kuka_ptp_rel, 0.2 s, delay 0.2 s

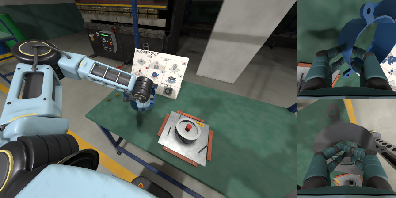R joints 92 109 -79 119 -84 101 31, 305 -478 179, 0 0 -100, -93 35 0, 0, tips 19 -10 127, 19 -2 121, -19 18 131, -19 -17 131. L joints 121 53 -126 130 -109 79 111, 443 234 120, 37 25 -90, 75 50 44, 0, tips 18 6 130, 19 -7 129, -19 -7 129, -19 6 130. Torso joints 698. Base. Head 27 46. Camera 125 35 550, 62 32 -72, 45 -89 0

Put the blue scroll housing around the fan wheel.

R: PTP_REL {A1 -0.03, A2 0.01, A3 -0.05, A4 0.01, A5 -0.03, A6 -0.07, A7 0.00}
L: PTP_REL {A1 2.11, A2 2.58, A3 1.39, A4 1.03, A5 2.92, A6 -3.19, A7 -12.77}
